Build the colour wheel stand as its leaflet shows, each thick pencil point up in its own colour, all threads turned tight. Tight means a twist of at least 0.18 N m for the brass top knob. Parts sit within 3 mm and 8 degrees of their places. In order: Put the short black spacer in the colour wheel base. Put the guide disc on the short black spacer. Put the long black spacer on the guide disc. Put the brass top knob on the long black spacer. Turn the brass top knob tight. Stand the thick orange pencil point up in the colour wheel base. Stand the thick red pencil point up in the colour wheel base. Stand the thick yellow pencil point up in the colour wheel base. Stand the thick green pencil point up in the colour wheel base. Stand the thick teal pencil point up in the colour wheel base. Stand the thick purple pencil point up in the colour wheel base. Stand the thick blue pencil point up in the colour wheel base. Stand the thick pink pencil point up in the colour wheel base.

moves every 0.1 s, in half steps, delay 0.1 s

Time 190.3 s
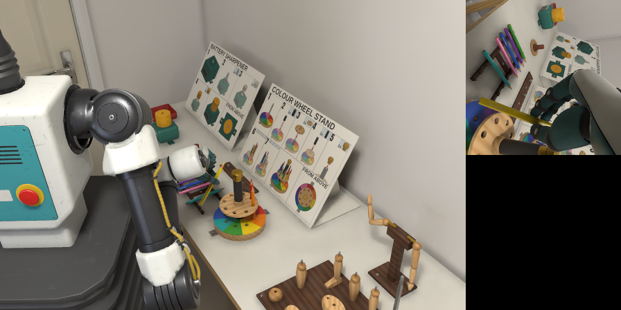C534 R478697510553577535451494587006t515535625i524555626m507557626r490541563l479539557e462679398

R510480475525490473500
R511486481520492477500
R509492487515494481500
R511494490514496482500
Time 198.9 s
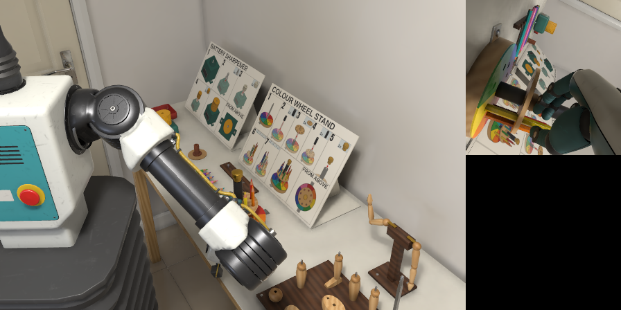C534 R495716500564527572427491568015t515532624i523562625m507561626r490540566l479539559e500652393

R459470493476514520500
R464472499476514520500t499500500
R473476504479512517500
R481482507484508512500
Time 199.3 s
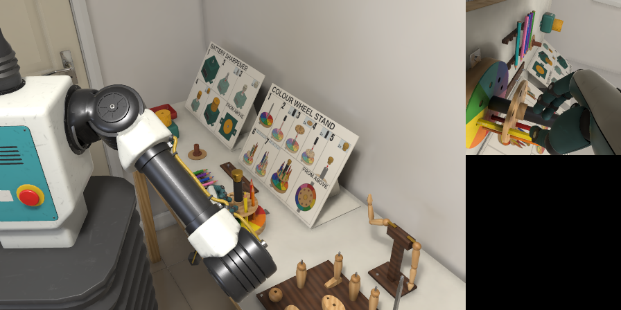C534 R488712498566546560435493576015t515532624i523562626m507561626r490540566l479539559e496652387

R488488508486506509500
R490490507488506508500
R491488509488506508500
R489488510488506508500
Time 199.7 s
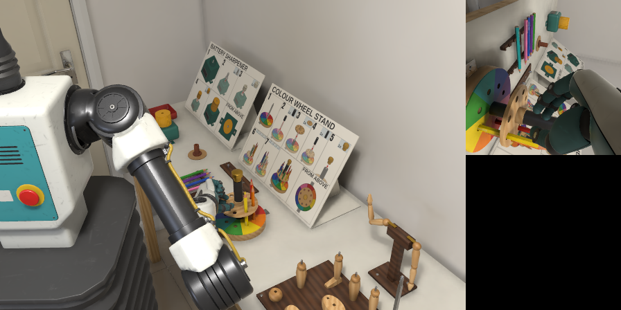C534 R486710499564556552439496579015t515532624i523562626m507561626r490540566l479539559e486657383

R488490512486506509500
R486492513484506512500
R485492516482506513500
R487494519478506515500
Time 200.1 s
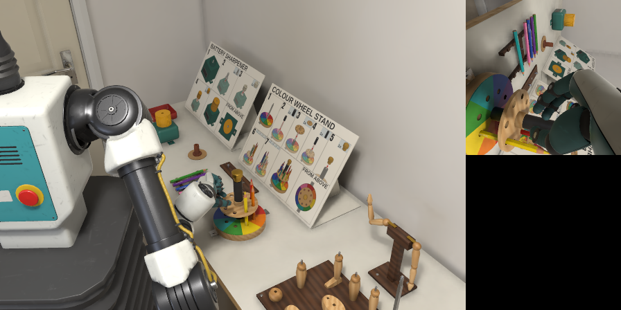C534 R484709500562565544443499582015t515532624i523562626m507561626r490540566l479539559e472665382

R487494524473508517500
R488494530468508522500
R489496537467508523500
R491498542465506524500
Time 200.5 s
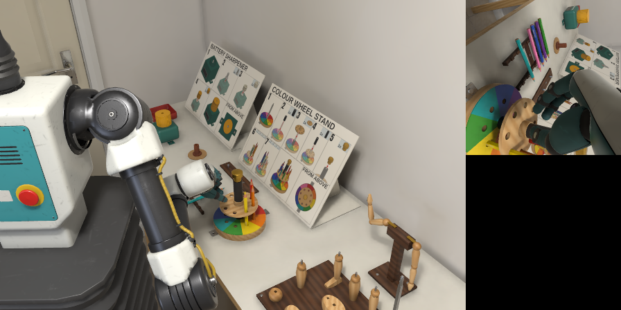C534 R482709505554580527447507584015t515532624i523562626m507561626r490540566l479539559e471673392

R493502546465504524500
R495504549467502523500
R497506553467502523500
R498506556467500523500
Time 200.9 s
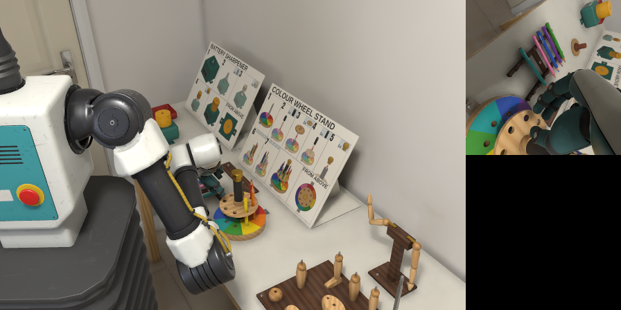C534 R480710513541591506446518582015t515532624i523562626m507561626r490540566l479539559e478679413

R501508562467496525500
R503510565467494525500
R504512569469494524500
R504512573470492526500
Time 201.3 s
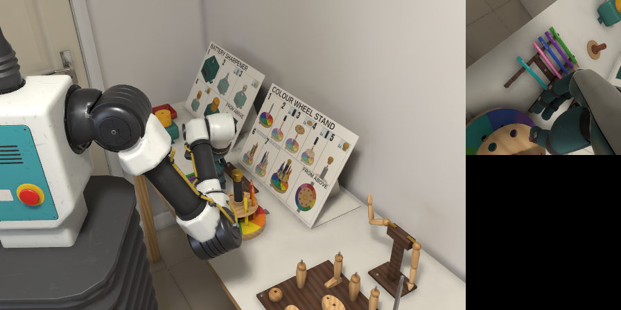C534 R480713524525596485440528575015t515532624i523562626m507561626r490540566l479539559e481680436

R508512576472490525500
R509510573474490524500
R506510564478490519500
R504504540486494513500
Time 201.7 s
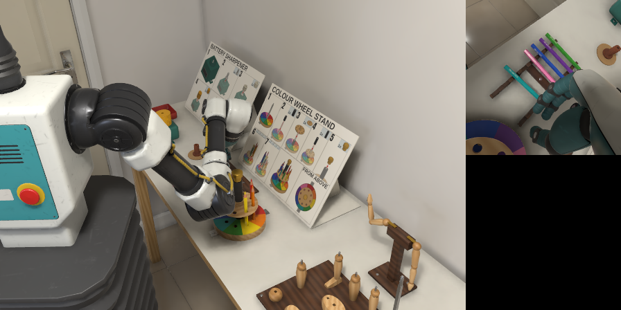C534 R482716539510594467431531565015t515532624i523562626m507561626r490540566l479539559e478676462

R500500518
hold
hold
hold
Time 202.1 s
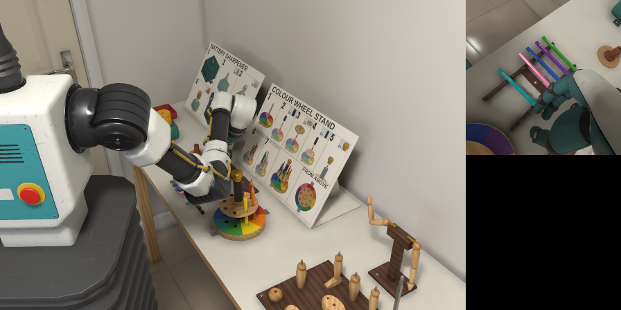C534 R482716543507593463428530563015t515532624i523562626m507561626r490540566l479539559e476673472

hold
hold
R498496496
hold
hold
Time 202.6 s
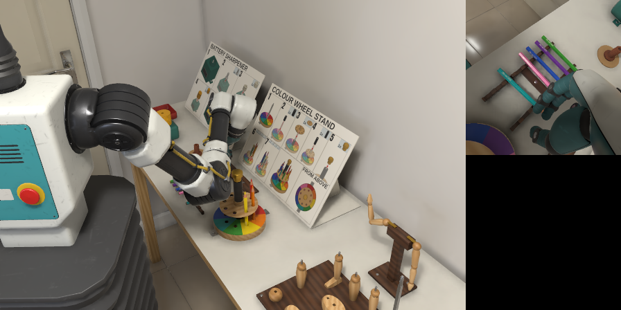C534 R482716543507593463428530563015t515532624i523562626m507561626r490540566l479539559e476673471

hold
B501501499
B504505495
B510514488
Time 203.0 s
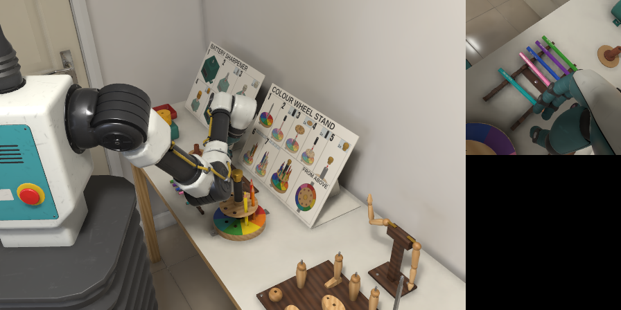C534 R482716542507593464428530563015t515532624i523562626m507561626r490540566l479539559e476673471

B517524480
B525532473
B531539467
B536546461
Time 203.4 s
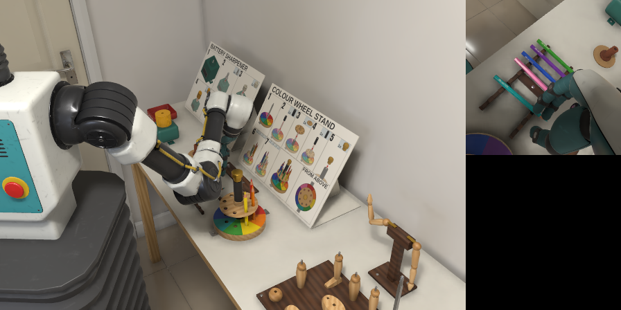C534 R479716544505593463433530568015t515532624i523562626m507561626r490540566l479539559e469673474

B539551457
B542553454
B543554453
B542553454
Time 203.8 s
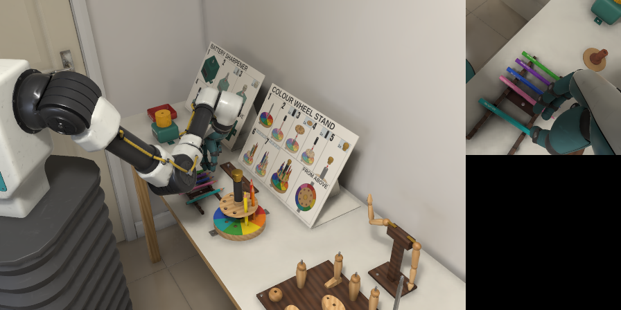C534 R471716552500593463442530575015t515532624i523562626m507561626r490540566l479539559e454673482

B539550457
R501498497 B537546459
B532540465
B525532472
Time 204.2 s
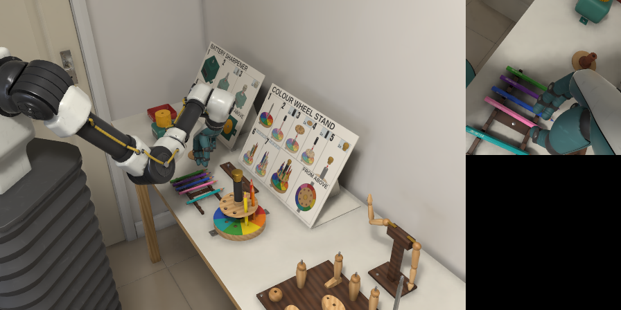C534 R466716559496593463452531582015t515532624i523562626m507561626r490540566l479539559e440673492

B519525479
B512516487
B505507494
hold
